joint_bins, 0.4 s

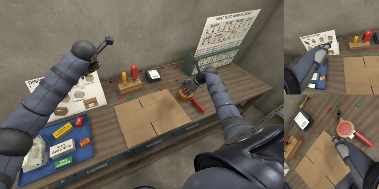R joints 14 42 17 69 57 -82 65, 521 -513 189, 31 78 -55, 27 -62 -73, 29, tips 55 104 74, 26 143 97, 5 153 102, -18 145 97, -40 121 88. L joints 69 -1 -57 78 33 -98 82, 605 -87 382, -8 -29 -96, -94 -31 17, 29, tips 55 -104 75, 27 -141 100, 5 -153 102, -18 -145 97, -40 -123 85. Torso joints 871. Base. Head -28 48. Camera 120 -38 781, 59 -32 -74, -47 -88 0

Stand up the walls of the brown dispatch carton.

129 125 126 119 127 135 122 77 128 128 128 128 128 128 128 128 128 128 128 128 128 128 128 91 126 134 132 114 144 191 77 128 128 128 128 128 128 128 128 128 128 128 128 128 128 128 128 128 128 128 128 128
